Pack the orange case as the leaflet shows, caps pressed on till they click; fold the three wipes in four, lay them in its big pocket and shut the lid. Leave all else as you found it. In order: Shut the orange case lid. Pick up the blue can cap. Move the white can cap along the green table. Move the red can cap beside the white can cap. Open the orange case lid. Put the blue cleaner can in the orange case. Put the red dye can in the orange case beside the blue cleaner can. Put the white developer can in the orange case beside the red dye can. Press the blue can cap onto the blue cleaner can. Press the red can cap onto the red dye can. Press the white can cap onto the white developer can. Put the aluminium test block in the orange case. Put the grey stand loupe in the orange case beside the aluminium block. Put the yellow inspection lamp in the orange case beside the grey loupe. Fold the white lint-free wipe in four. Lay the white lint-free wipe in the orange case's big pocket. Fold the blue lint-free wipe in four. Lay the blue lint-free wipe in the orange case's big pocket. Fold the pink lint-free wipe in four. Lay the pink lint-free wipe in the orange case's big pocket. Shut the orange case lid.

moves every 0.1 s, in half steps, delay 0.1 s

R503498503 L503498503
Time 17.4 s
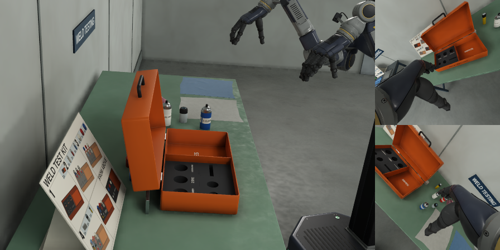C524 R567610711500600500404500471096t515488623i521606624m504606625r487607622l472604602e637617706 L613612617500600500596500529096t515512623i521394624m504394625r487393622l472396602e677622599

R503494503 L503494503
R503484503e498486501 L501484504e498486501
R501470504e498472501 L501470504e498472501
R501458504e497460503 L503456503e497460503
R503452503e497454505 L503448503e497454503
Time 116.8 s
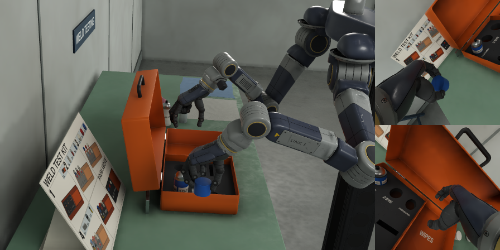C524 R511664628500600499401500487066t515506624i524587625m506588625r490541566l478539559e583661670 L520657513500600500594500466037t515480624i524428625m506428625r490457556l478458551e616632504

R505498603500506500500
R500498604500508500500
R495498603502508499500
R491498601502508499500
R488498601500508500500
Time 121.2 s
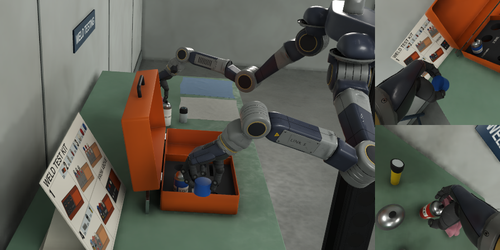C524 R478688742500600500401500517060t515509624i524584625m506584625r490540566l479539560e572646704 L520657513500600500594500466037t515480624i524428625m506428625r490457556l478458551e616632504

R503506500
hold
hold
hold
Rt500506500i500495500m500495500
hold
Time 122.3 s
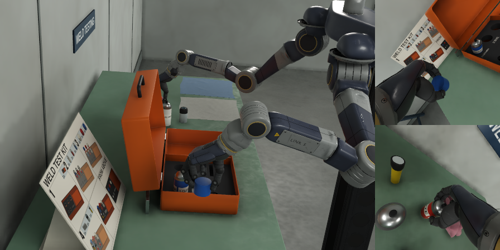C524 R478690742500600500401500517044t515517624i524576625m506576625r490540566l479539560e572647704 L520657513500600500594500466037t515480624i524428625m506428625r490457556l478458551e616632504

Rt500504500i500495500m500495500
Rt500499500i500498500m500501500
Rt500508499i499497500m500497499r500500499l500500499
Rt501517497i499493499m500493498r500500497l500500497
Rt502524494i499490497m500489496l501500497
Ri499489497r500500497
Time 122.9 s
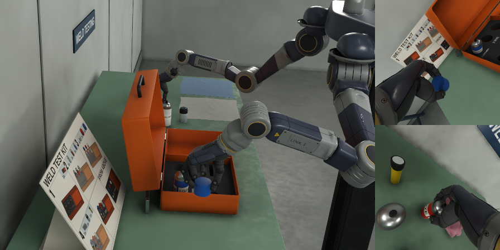C524 R478690742500600500401500517039t515520624i524573626m506573625r490540564l479539558e572647704 L520657513500600500594500466037t515480624i524428625m506428625r490457556l478458551e616632504

Rt502523494i499487497m500487496r500500497l501501497
R501498502
Rr500500497
Rr500500497l500500498
R503486500
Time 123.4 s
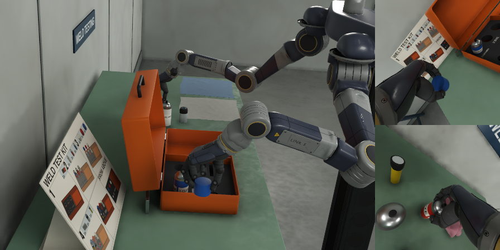C524 R478690743500600500401500517038t515520624i524572625m506573625r490540560l479540555e572647704 L520657513500600500594500466037t515480624i524428625m506428625r490457556l478458551e616632504

R503464500r500501497l500500498
R503436500
R503412500
R502400499t502524494m500488497r499501499l500501499
R503398497
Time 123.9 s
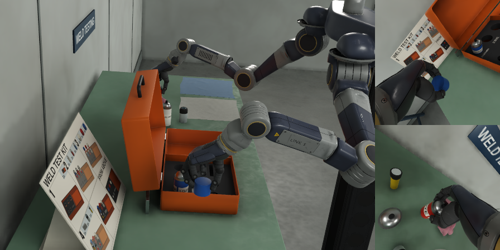C524 R478675743499600501401499517038t515520624i524572625m506572625r491541557l479540552e571645705 L520657513500600500594500466037t515480624i524428625m506428625r490457556l478458551e616632504

R514412483499498498500
R529430460499494498500r500501499l500501499
R541454437500492500500
R551478424500492500500
R556496417499490498500
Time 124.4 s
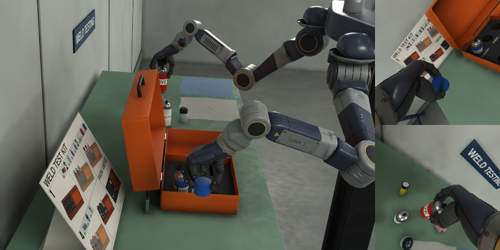C524 R484657732499600501401499513038t515520624i524572625m507573625r490542556l478542551e570644704 L520657513500600500594500466037t515480624i524428625m506428625r490457556l478458551e616632504

R556502417499490498500
R556502417499490498500
R556500417499490498500
R555500416499490498500
R551502414499490498500
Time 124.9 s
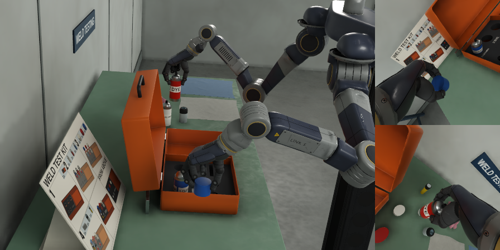C524 R499656710499600501400499504038t515520624i524572625m507573625r490542556l478542551e579656695 L520657513500600500594500466037t515480624i524428625m506428625r490457556l478458551e616632504

R542502410499490498500
R530504408499492498500
R520504405499492498500
R513504403499492498500e509508480
R509504401500492500500e503506482
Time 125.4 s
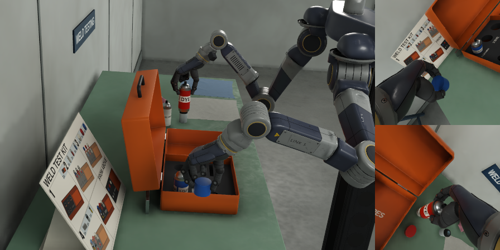C524 R508657684500600500400500496038t515520624i524572625m507573625r490542556l478542551e585662686 L520657513500600500594500466037t515480624i524428625m506428625r490457556l478458551e616632504

R508504403500492500500
R508502403497492500500
R507502406497492500500
R507504406498492501500
R507502406500492500500
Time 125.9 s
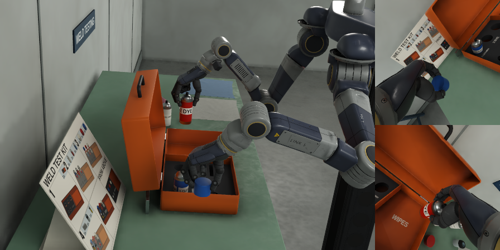C524 R509659657500600500401500489038t515520624i524572625m507573625r490542556l478542551e585663680 L520657513500600500594500466037t515480624i524428625m506428625r490457556l478458551e616632504

R508502403500492500500
R506504404498492501500
R504506405498492501500
R500506406500494500500
R496506404500494500500
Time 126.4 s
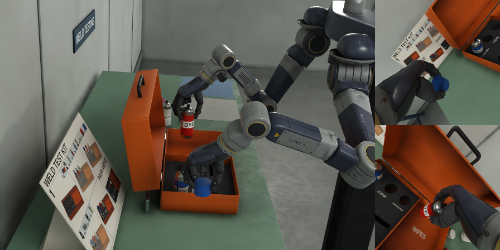C524 R510660630500600500402500482038t515520624i524572625m507573625r490542556l478542551e582661673 L520657513500600500594500466037t515480624i524428625m506428625r490457556l478458551e616632504

R496508404498494501500
R496510404498494501500
R494508406498494501500
R493512407498494501500
R493520410500494500500
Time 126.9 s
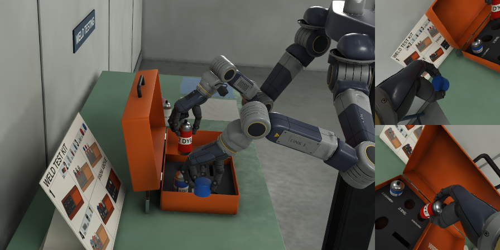C524 R508663603500600500403500476038t515520624i524572625m507573625r490542556l478542551e575656662 L520657513500600500594500466037t515480624i524428625m506428625r490457556l478458551e616632504

R497536430
R499554462498498501500
R501558486
R502546499
R503526503
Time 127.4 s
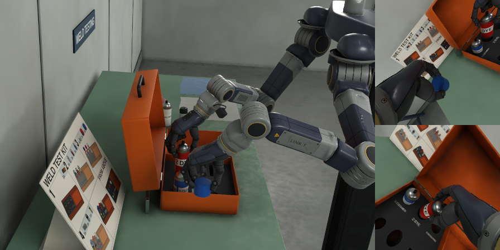C524 R507676590500600500403500474038t515520624i524572625m507573625r490542556l478542551e575654656 L520657513500600500594500466037t515480624i524428625m506428625r490457556l478458551e616632504

R503510503t503524494m499488496r500501500
hold
hold
hold
hold
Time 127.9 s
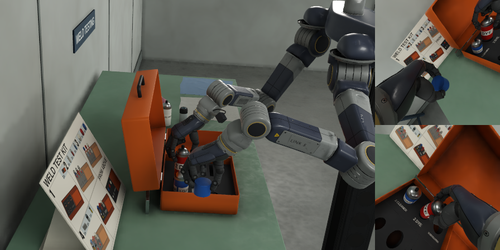C524 R507679590500600500403500474038t516520624i524572625m506572625r490543556l478542551e576655656 L520657513500600500594500466037t515480625i524428625m506428625r490457556l478458551e616632504

hold
R501496504
hold
hold
R503498503
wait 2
R503500503
R501504504
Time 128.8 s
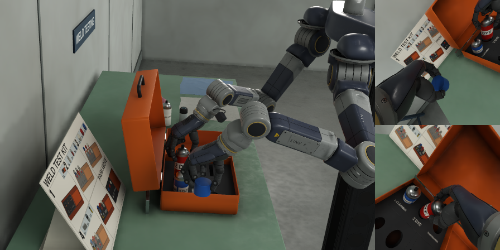C524 R507678590500600500403500474038t516520624i524572625m506572625r490543556l478542551e577655657 L520657513500600500594500466037t515480624i524428625m506428625r490457556l478458551e616632504

R501510504
R501514502
R501516502t501524494
R504516502
R504516502
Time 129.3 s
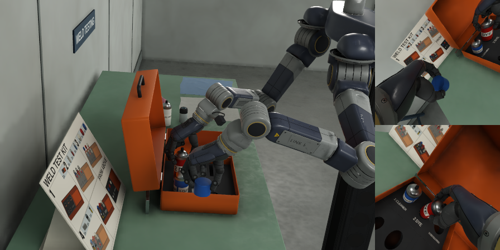C524 R507682590500600500403500474038t516520624i524572625m506572625r490543556l478542551e577656657 L520657513500600500594500466037t515480624i524428625m506428625r490457556l478458551e616632504

R501514502
R501514502
R503514503
R503512503
R501510502
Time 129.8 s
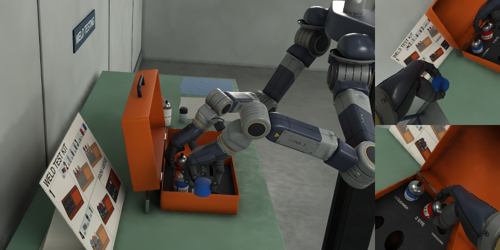C524 R507687590500600500403500474038t516520624i524572625m506572625r490543556l478542551e579657658 L520657513500600500594500466037t515480624i524428625m506428625r490457556l478458551e616632504

R501508502
R503506503
hold
R503500503
hold
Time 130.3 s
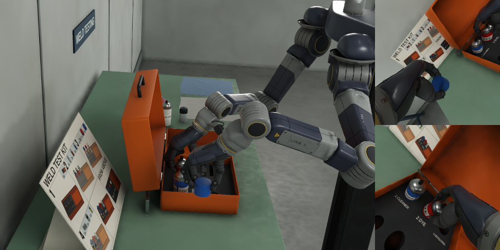C524 R507689590500600500403500474038t516520624i524572625m506572625r490543556l478542551e579658658 L520657513500600500594500466037t515480624i524428625m506428625r490457556l478458551e616632504

hold
Rt500512498i499494499m500494499
Rt499500500i500499500m500499500
Rt500498500i500502500m500501500
Rt500498500i500503500m500503500
Rt500497500i500504500m500504500
R501500502t500493500i500508500m500508500r500499502l500499501
Rt500492500i500509500m500509500r500500504l501497503
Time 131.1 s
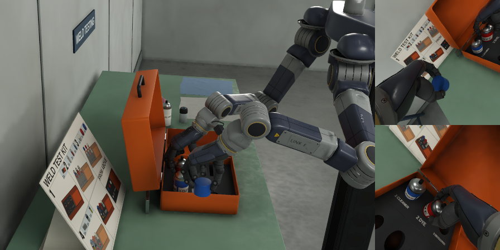C524 R507689590500600500403500474044t516517624i524575625m506575625r490543556l478542551e579658658 L520657513500600500594500466037t515480624i524428625m506428625r490457556l478458551e616632504

Rt499494500r500499505l501498505 Lt500486497i499506499
Rr500499503
Rr500497504l500500502
Rr500498504l500501503
Ri499500500r500499505l500500503
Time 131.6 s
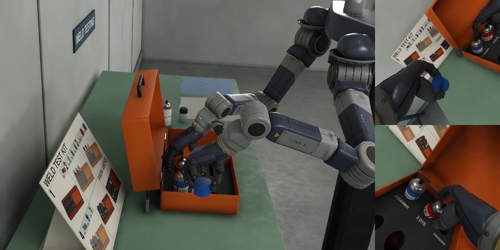C524 R507689590500600500403500474060t515509625i524584625m506584625r490541561l479539556e579658658 L520657513500600500594500466037t514480624i523428625m506428625r490457556l478458551e616632504

Rr500500502
Rt500501500r500500502
Rl500500501
R503486503t500497500i500503500m500503500
R503464503t500497500
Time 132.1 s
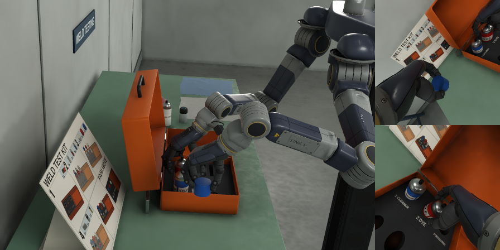C524 R507689590500600500403500474060t515509625i523584625m506584625r490540566l478539559e579658658 L520657513500600500594500466037t514480624i523428625m506428625r490457556l478458551e616632504

R503438503m500503500e479482497
R502416506
R502412522500502500500
R505428550500504500500
R507452575500506500500
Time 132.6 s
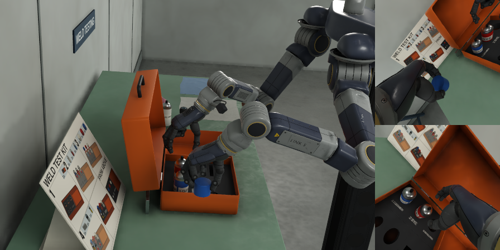C524 R507670594499600500403499475066t515506625i523587625m506587625r490540566l478539559e575654657 L520658513500600500594500466037t514480624i523428625m506428625r490457556l478458551e616632504

R509478592502506499500
R508492600502508499500
R508498600500508500500
R508498600500508500500
R509498599500508500500
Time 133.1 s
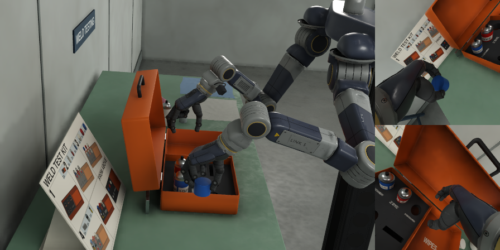C524 R509665619499600500402499482066t515506625i523587625m506587625r490540566l478539559e580659667 L520657513500600500594500466037t514480624i523428625m506428625r490457556l478458551e616632504

R509498599502508499500
R508498600502508499500
R505498600500508500500
R502498600500508500500
R498498601500508500500
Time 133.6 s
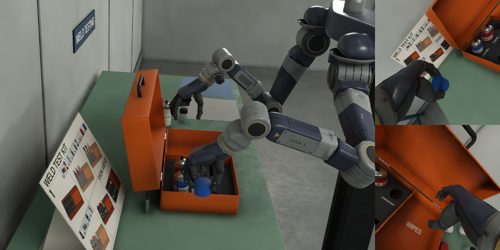C524 R510665646499600500401499489066t515506625i523587625m506587625r490540566l478539559e588664676 L520657513500600500594500466037t514480624i523428625m506428625r490457556l478458551e616632504

R492500600502506499500
R488502598502504499500
R487502600500504500500
R487502600500506500500
R487500600500506500500
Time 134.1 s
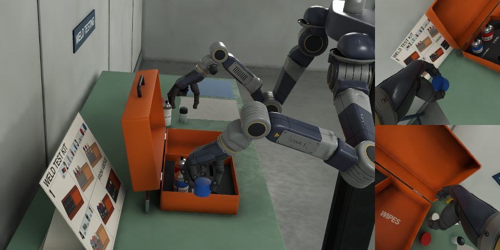C524 R507666673500600500400500494066t515506625i523587625m506587625r490540566l478539559e590665682 L520657513500600500594500466037t514480624i523428625m506428625r490457556l478458551e616632504

R485500598500504500500
R485500598501504502500e488490533
R481502596501506502500
R474504594500508500500
R463504590500510500500 Lt502486497i500507499
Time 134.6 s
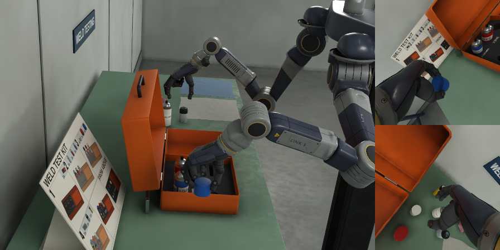C524 R502666699500600500400500499066t515506625i523587625m506587625r490540566l478539559e587663689 L520657513500600500594500466037t514480624i523428625m506428625r490457556l478458551e616632504

R451506585500510500500
R451514572501510502500
R461530553501508502500
R477540532501506502500
R493538514
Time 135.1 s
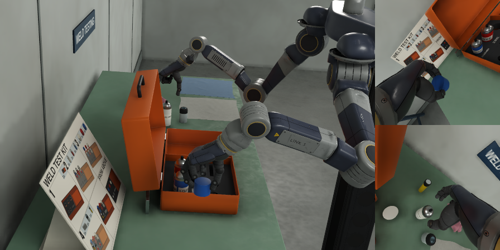C524 R490671718501600500400501508066t515506625i523587625m506587625r490540566l478539559e580656696 L520657513500600500594500466037t515480624i524428626m507428625r490457556l478458551e616632504

R501526502
R502510499
R502502499
hold
hold
hold
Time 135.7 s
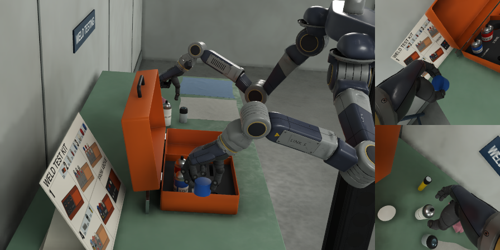C524 R489676719500600500400500508066t515506625i523587625m506587625r490540566l478539559e581657695 L520657513500600500594500466037t515480624i524428626m507428625r490457556l478458551e616632504

R503500500
hold
R502500499
hold
R503500500
hold
Rt500503500i500497500m500497500
R501506502t500506500r500500499
R501516502t500503500i500498500
